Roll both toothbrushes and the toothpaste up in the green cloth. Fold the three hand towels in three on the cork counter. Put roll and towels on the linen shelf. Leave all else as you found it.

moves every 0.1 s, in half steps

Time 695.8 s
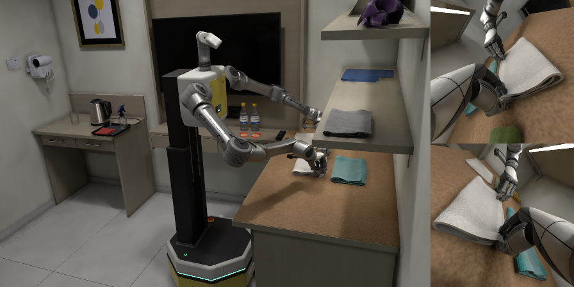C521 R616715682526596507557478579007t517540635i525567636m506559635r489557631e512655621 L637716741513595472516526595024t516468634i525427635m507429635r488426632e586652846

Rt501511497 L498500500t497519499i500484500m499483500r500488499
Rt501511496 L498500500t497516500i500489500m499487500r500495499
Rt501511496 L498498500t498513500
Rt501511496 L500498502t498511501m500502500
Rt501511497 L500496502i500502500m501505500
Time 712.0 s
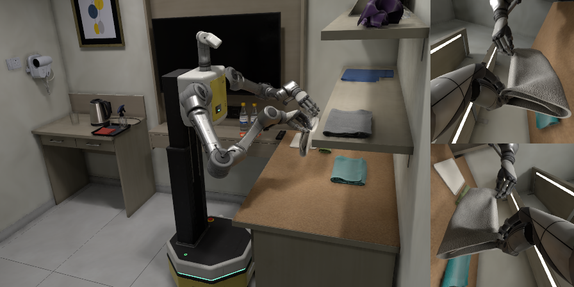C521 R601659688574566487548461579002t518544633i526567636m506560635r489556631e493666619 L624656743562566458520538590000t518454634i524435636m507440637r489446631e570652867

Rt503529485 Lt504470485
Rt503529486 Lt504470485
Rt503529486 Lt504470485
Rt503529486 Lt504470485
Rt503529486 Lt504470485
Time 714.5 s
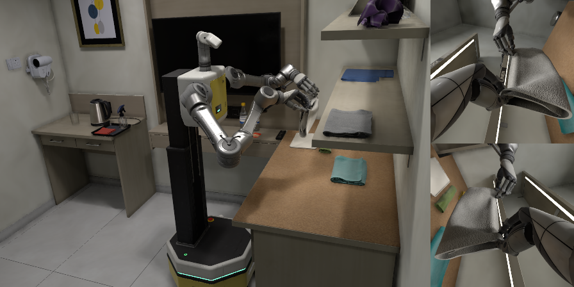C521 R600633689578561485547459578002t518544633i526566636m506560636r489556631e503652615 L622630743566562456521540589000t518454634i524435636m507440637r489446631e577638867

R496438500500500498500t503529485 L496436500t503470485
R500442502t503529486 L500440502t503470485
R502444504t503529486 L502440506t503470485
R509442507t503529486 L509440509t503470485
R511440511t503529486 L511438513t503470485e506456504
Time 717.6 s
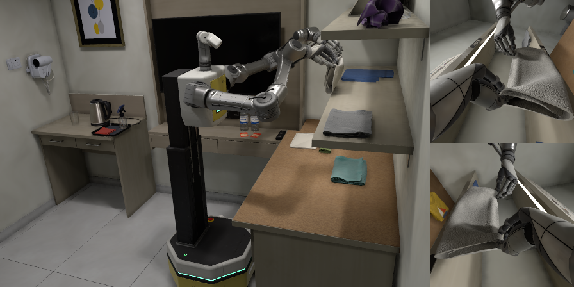C521 R636586712578561485547459578002t518544633i526566636m506560636r489556631e545612637 L659582766566561456521541589000t518454634i524435636m507440637r489446631e582604867

Rt503529486 Lt503470485
Rt503529486 Lt503470485
Rt503529486 Lt503470485
R494498496t503529486 L494496498t503470485
Rt503529486 Lt503470485
Rt503529486 Lt503470485
Rt503529486 Lt503470485
Rt503529486 Lt503470485
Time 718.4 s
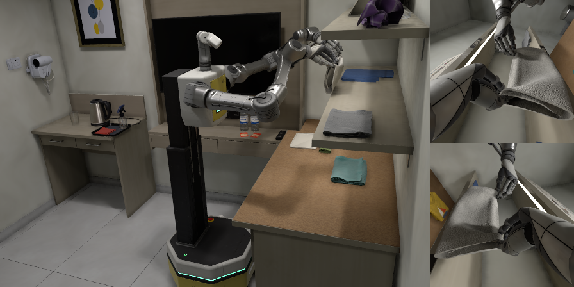C521 R636586712578561485547459578002t518544633i526566636m506560636r489556631e545612637 L658582766566561456521541589000t518454634i524435636m507440637r489446631e582604867

Rt503529486 Lt503470485
R498494498t503529486 Lt503470485
R498490498t503529486 L498494498t503470485
R500486498t503529486 L502492498t503470485
R504486498t503529486 L506490498t503470485
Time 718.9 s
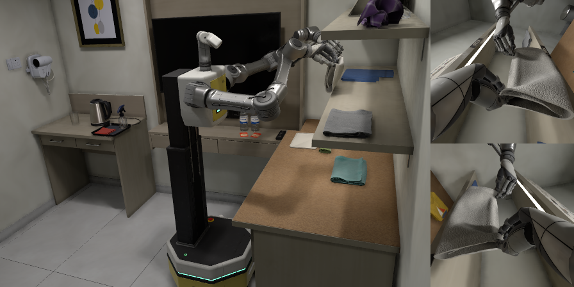C521 R637585712578561485547459578002t518544633i526566636m506560636r489556631e545611637 L659582766566561456521541589000t518454634i524435636m507440637r489446631e583604866

R510488497t503529486 L510492497t503470485
R514494495t503529486 L514496497t503470485
R519496493t503529486 L519498493t503470485
R525498490t503529486 L525498490t503470485
R529500488t503529486 L529500488t503470485
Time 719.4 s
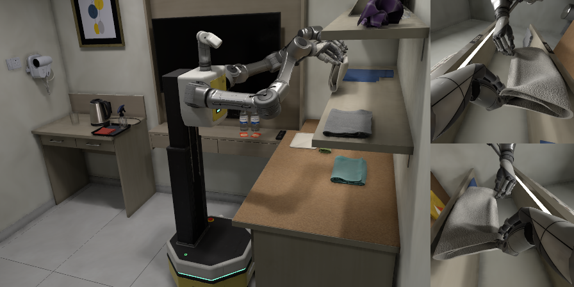C521 R643584710578561485547459578002t518544633i526566636m506560636r489556631e547609639 L665581764566561456521541589000t518454634i524435636m507440637r489446631e586605862

R529502488t503529486 L529502488t503470485
R525502488t503529486 L527504488t503470485
R525506488500498500500t503529486 L525506488502500500500t503470485
R523510486500498502500t503529486 L523512486t503470485
R525514486t503529486 L525514486502502502500t503470485
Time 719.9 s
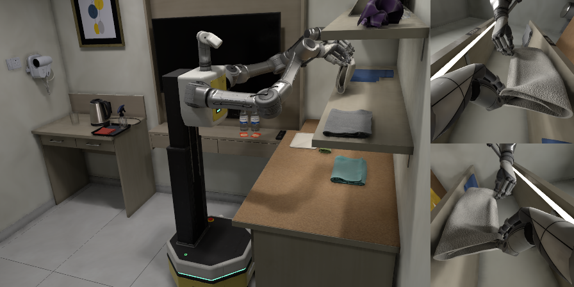C521 R650586707577562486546460579002t518544633i526566636m506560636r489556631e548609640 L673584761566562456522540589000t518454634i524435636m507440637r489446631e591606856

R525516486500498502500t503529486 L527516486502502502500t503470485
R527518486498498504500t503529486 L527516486504502502500t503470485
R527518486t503529486 L529520486t503470485
R525518486500498504500t503529486e503502508 L529518486504502502500t503470485e519500464
R525522486500498506500t503529486 L529522486504502504500t503470485
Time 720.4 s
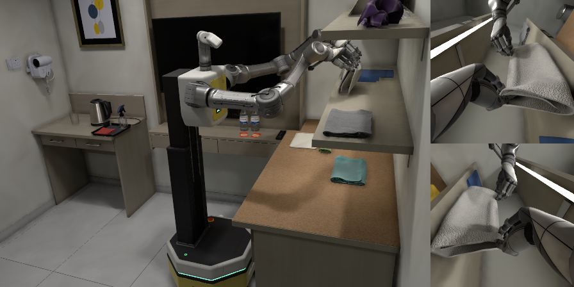C521 R658591704575565487547462580002t518544633i526566636m506560636r489556631e549609642 L681590758563565457523538590000t518454634i524435636m507440637r489446631e596608848

R525522486500498506500t503529486 L527522486504502504500t503470485
R525522488500498506500t503529486 L525524486504502504500t503470485
R523522488500498506500t503529486 L523522486504502506500t503470485
R519522489501498508500t503529486 L523522488506502506500t503470485
R519522489501498510500t503529486 L521522488507502508500t503470485
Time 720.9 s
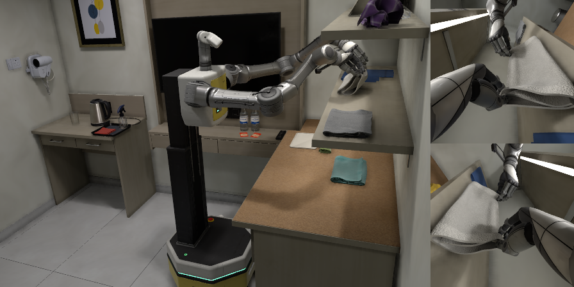C521 R665598701571570489547465581002t518544633i526566636m506560636r489556631e550608644 L689596755559569458523535591000t518454634i524435636m507440637r489446631e600608840

R517522489503496510500t503529486 L521522488507502508500t503470485
R517522489503496510500t503529486 L519524489507502510500t503470485
R515522489503498512500t503529486 L517526491507502510500t503470485
R513522491501498512500t503529486 L515524491509502509500t504470485
R512522493501498514500t503529486 L514524493509502511500t504470485
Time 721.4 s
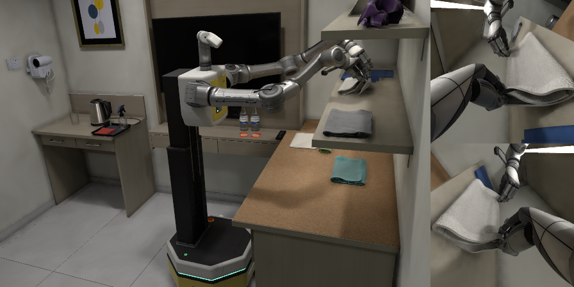C521 R670605699564577492549468581002t518544633i525566635m506560635r489556631e552606648 L694604753551577461522532592000t518454634i524435636m507440637r489446631e603606830

R510522493503498514500t503529485 L512524493509502511500t504470485
R508522493503498514500t503530485 L510526493509500511500t504470485
R508526493503498516500t503530485 L510524493509500513500t504470485
R506522496503498516500t503529485 L508524493509502513500t504470485
R504520496503498516500t503529485 L506522494509502511500t504470485
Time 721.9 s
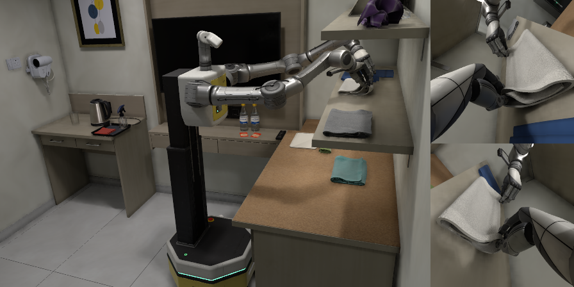C521 R673612698553585495551473582002t518544633i525566635m506560635r489556631e555604654 L697611752541585466521527594000t518454634i524435636m507440637r489446631e606601819

R500516496503498514500t503530485 L500520496511500509500t504470485
R496514498501500512500t503529486 L494516498509500509500t504470485
R492512501501500508500t503529486 L490512501507500508500t504470485
R490512503501500508500t503529486 L488512501507502508500t504470485
R490510501501500508500t503529486 L488510503506500506500t504470485
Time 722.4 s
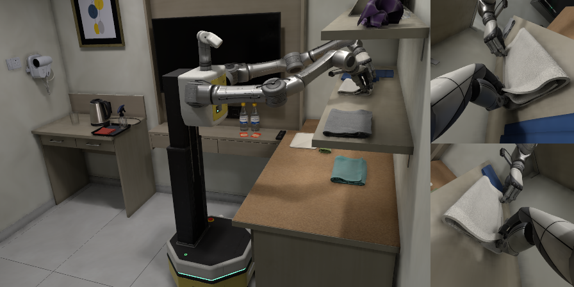C521 R673616699544590497553476582002t518544633i525566635m506560635r489556631e557602658 L697616752534590471520523595000t518454634i524435636m507440637r489446631e607598811

R490506501t503529486 L490508501504500504500t504470485
R492504499500498504500t503530486 L490506501t504470485
Rt503530486 L492502501t504470485
R494498498500500500500t503529485 L492502501502500500500t504470485
Rt503529485 L494500500t504470485
